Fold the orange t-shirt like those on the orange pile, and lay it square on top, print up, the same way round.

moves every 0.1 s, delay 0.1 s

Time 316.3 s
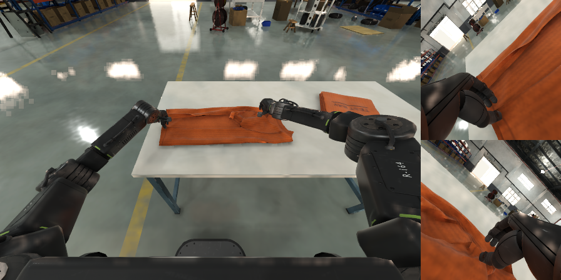C550 R570621404500592539499461592021t512522605i518555605m504556605r490555602l477557592e594560299 L443625380500600507501507400019t512477605i518447605m503445605r489447602l477447592e408589286 E500550

R493481498499498500500 L502482509502500500500t501504500r500493500l500491500
R489477493499498500500 L504477507503500500500
R485476488498497500500 L507476504504500500500
R478478484497497500500 L512476502504502500500
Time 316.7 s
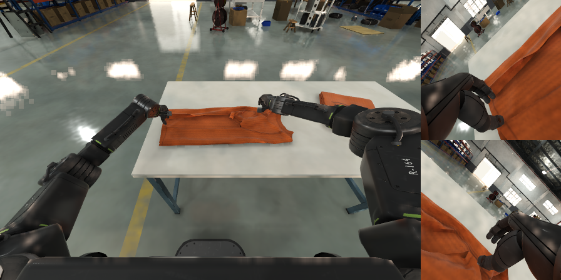C550 R567615403499592538497462592032t512517605i518561605m504561605r490562602l476564592e594556300 L444620384500600509501509400032t512483605i518439605m503439605r489438602l477437592e409586289 E500550

R473481482496496500500e500478500 L517479499503504500500e504497504
R466484480495496500500 L522480497503505500500e505496506
R463487478494495499500 L524482496503505500500
R461487477494495499500 L525482494504505500500
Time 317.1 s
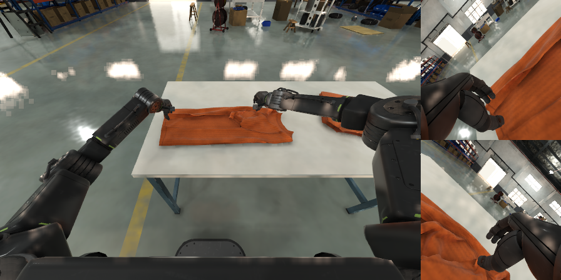C550 R557608397498594534493466594032t512517605i518561605m504562605r490562602l476564592e595548299 L450612384501599513496513401032t513483605i518439605m503439605r489438602l477436592e410585291 E500550

R461488476494495499500 L525483494504506499500
R461487476494495500500 L526482494504506499500
R462488477493495500500 L526482494503506499500
R461488477494495500500e487483505 L526483494503506500500
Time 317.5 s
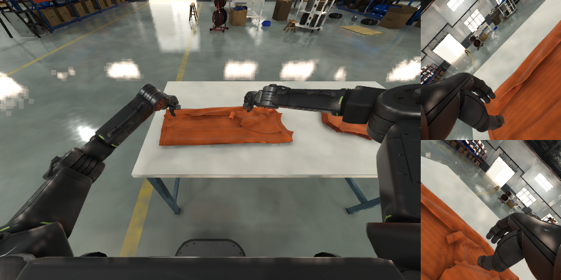C550 R544604389497596527487473595032t512517605i518561605m504562605r490562602l476564592e594543299 L459606383502598518490518402032t513483605i518439605m503439605r489438602l477436592e412584292 E500550

R463489478494496499500 L524484494503505500500
R474492484496497500500 L517489496
L509494497501502500500
hold
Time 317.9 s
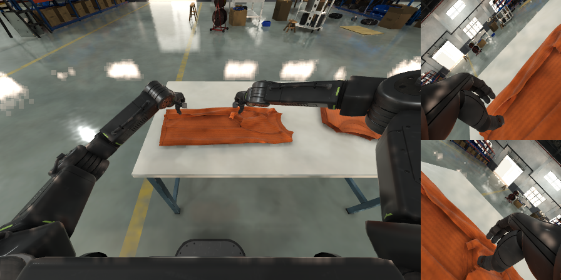C550 R533601382496598521483479596032t512517605i518561605m504562605r490562602l476564592e590537301 L467601382503598520485521403032t513483605i518439605m503439605r489438602l477436592e415583294 E500550

R500499499
hold
hold
B499503498
B497509493
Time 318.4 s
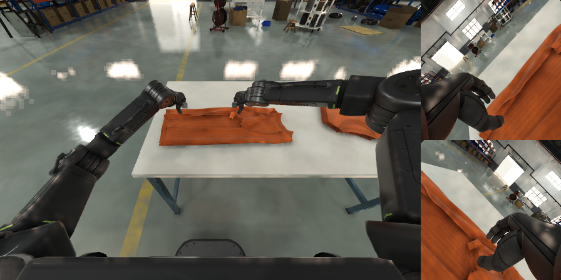C550 R532601382496598520482479596032t512517605i518561605m504562605r490562602l476564592e590537301 L467601381503598520484521403032t513483605i518439605m503439605r489438602l477436592e415583294 E500550

B495517488
B493524483
B491530479
B490536474
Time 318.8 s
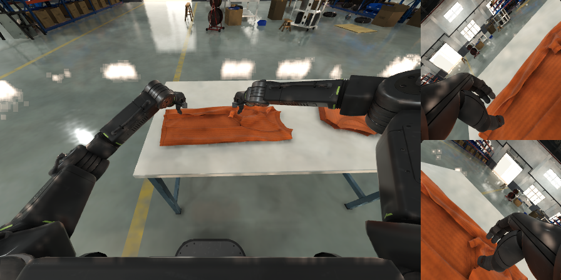C550 R532601382496598520482479596032t512517605i518561605m504562605r490562602l476564592e589537300 L467601381503598520484520403032t513483605i518439605m503439605r489438602l477436592e414583294 E500550

B488542470
B487548466
B486553463
B485557459
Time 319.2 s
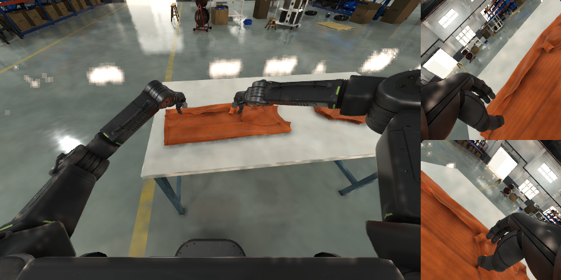C550 R532601382496598520482479596032t512517605i518561605m504562605r490562602l476564592e589537301 L467601381503598520484520403032t513483605i518439605m503439605r489438602l477436592e414583294 E500550

B483561456
L499499499 B482565454
B482567452
B482569451
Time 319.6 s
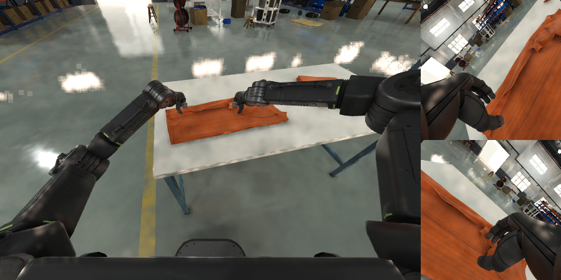C550 R532601382496598520482479596032t512517605i518561605m504562605r490562602l476564592e589537301 L467601381503598520484520403032t513483605i518439605m503439605r489438602l477436592e414583294 E500550

B482571450
B482572449
B481571449
B481570450
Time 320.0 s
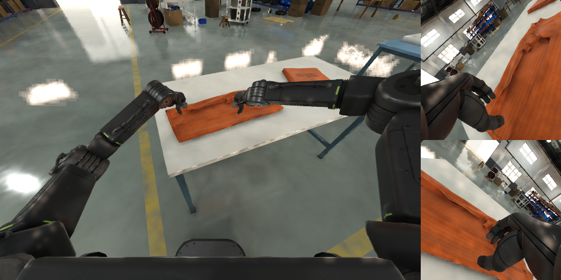C550 R532601382496598520482479596032t512517605i518561605m504562605r490562602l476564592e589537301 L467601382503598520484521403032t513483605i518439605m503439605r489438602l477436592e415583294 E500550

B482569451
B483567452
B483564454
B484561457
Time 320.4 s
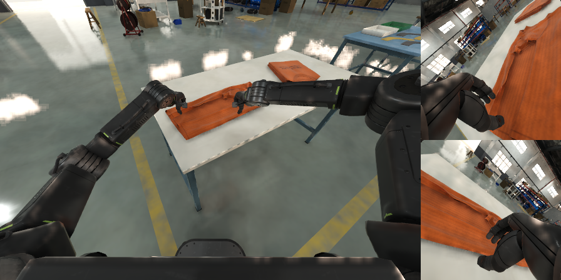C549 R532601382496598520482479596032t512517605i518561605m504562605r490562602l476564592e590537301 L467601382503598520484521404032t513483605i518439605m503439605r489438602l477436592e415583295 E500550

B485557460
B486552463
B487547466
B488541470
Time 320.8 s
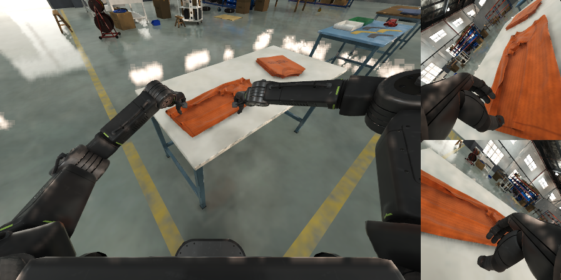C550 R532601382496598520482479596032t512517605i518561605m504562605r490562602l476564592e590537301 L467601382503598520484521404032t513483605i518439605m503439605r489438602l477436592e415583295 E500550

B490535474
B491529479
B493523484
B495516489
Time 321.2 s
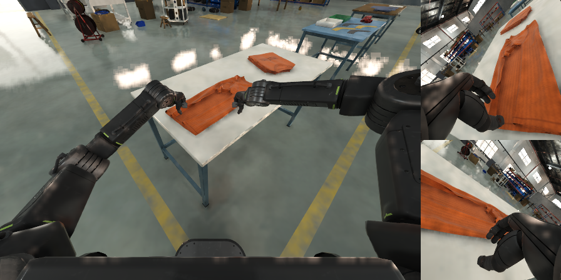C550 R532601382496598520482479596032t512517605i518561605m504562605r490562602l476564592e590537301 L467601382503598520484521403032t513483605i518439605m503439605r489438602l477436592e415583294 E500550

B498508494
B499504497
R503500499500500500500 B500505497
B499511493
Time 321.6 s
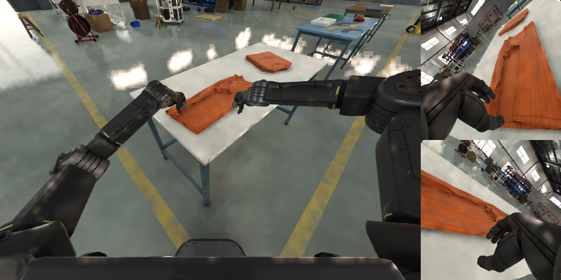C550 R532601382496598520482479596032t512517605i518561605m504562605r490562602l476564592e590537301 L467601382503598520484521403032t513483605i518439605m503439605r489438602l477436592e415583294 E500550

B499518489
B498525485
B498531481
B497536477
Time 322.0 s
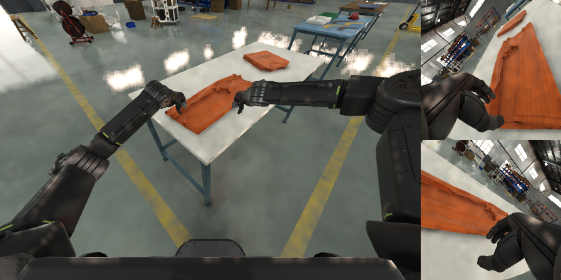C550 R532601382496598520482479596032t512517605i518561605m504562605r490562602l476564592e589537301 L467601381503598520484521403032t513483605i518439605m503439605r489438602l477436592e414583294 E500550

B497542474
B497547471
R498499499 B497552467
B497557464
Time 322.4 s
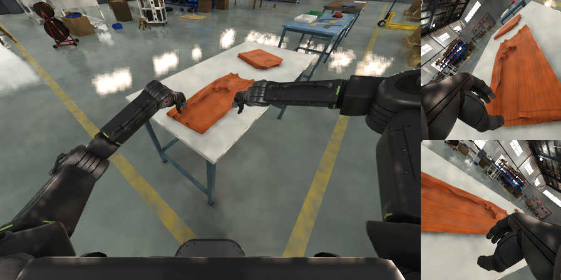C550 R532601382496598520482479596032t512517605i518561605m504562605r490562602l476564592e589537301 L467601381503598520484521403032t513483605i518439605m503439605r489438602l477436592e414583294 E500550

B497561462
B497564460
B497567458
B497570457
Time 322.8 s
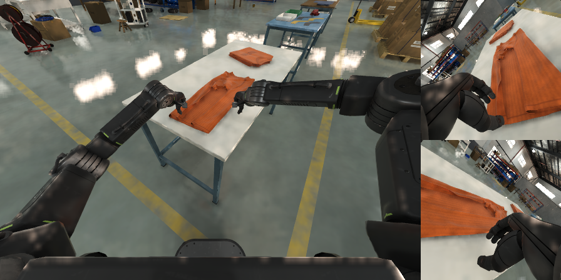C550 R532601382496598520482479596032t512517605i518561605m504562605r490562602l476564592e589537301 L467601382503598520484521403032t513483605i518439605m503439605r489438602l477436592e414583294 E500550

B497572456
B496573455
B496573454
B497573454
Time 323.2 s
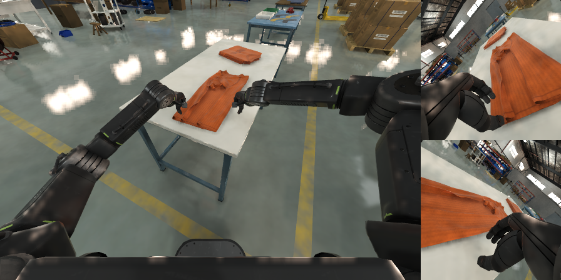C550 R532601382496598520482479596032t512517605i518561605m504562605r490562602l476564592e590537301 L467601382503598520484521403032t513483605i518439605m503439605r489438602l477436592e415583294 E500550

B497572455
B497571456
B497570457
B497568458
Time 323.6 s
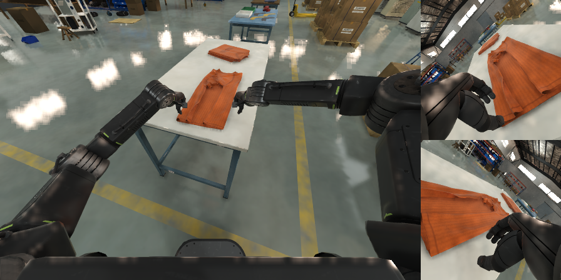C550 R532601382496598520482479596032t512517605i518561605m504562605r490562602l476564592e590537301 L467601382503598520484520403032t513483605i518439605m503439605r489438602l477436592e415583294 E500550

B497564459
B497561462
B497557465
B497553467
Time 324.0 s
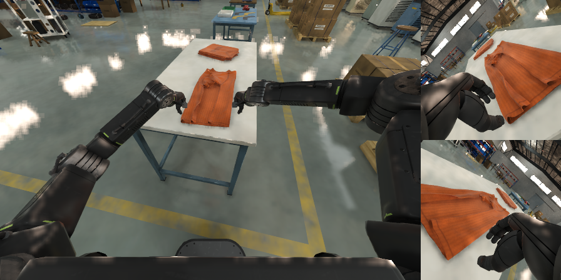C550 R532601382496598520482479596032t512517605i518561605m504562605r490562602l476564592e590537301 L467601382503598520484521404032t513483605i518439605m503439605r489438602l477436592e415583294 E500550

B497548470
B497542473
B497536477
B498531481
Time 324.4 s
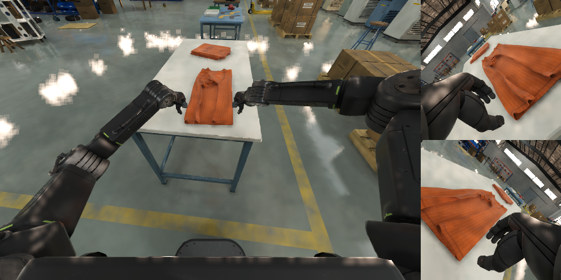C550 R532601382496598520482479596032t512517605i518561605m504562605r490562602l476564592e590537301 L467601382503598520484521403032t513483605i518439605m503439605r489438602l477436592e415583294 E500550

B498525484
B499519488
B499512493
B500506497
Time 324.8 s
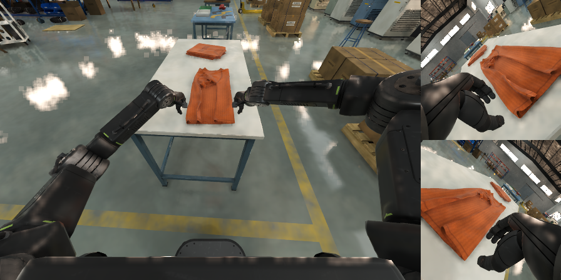C550 R532601382496598520482479596032t512517605i518561605m504562605r490562602l476564592e590537301 L467601382503598520484521403032t513483605i518439605m503439605r489438602l477436592e415583294 E500550

hold
hold
hold
hold
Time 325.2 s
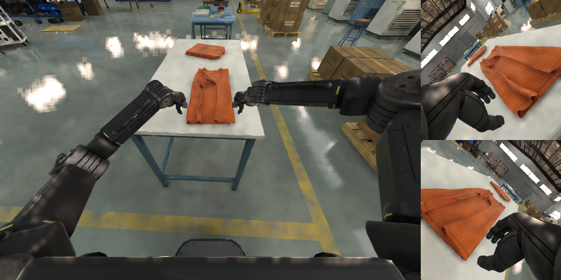C550 R532601382496598520482479596032t512517605i518561605m504562605r490562602l476564592e589537301 L467601381503598520484521403032t513483605i518439605m503439605r489438602l477436592e415583294 E500550

hold
R496510505500501500500 L504510504500499500500
R493522511499502500500 L510522510499498500500
R490531516498502500500 L514531514498497500500
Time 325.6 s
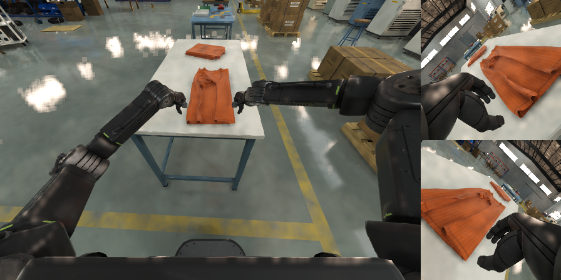C550 R532602383496598520483479596032t512517605i518561605m504562605r490562602l476564592e589538301 L468602382503598520484521403032t513483605i518439605m503439605r489438602l477436592e415583294 E500550

R490533517498502500500 L514532515498496500500
R490531516499502499500 L513531513499496500500
R491530513499502499500e473520511 L512530510499497500500
R493528510 L510528508
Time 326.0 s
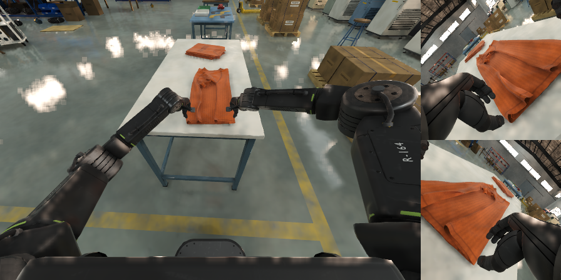C550 R528613388497598518485482597032t512517605i518561605m504562605r490562602l476564592e581545305 L472613387502598518488518402032t513483605i518439605m503438605r489438602l477436592e423586296 E500550

R494526508 L507526506500499500500
R496524505 L504523503
R497521503 L503521501
R499516501 L502517500
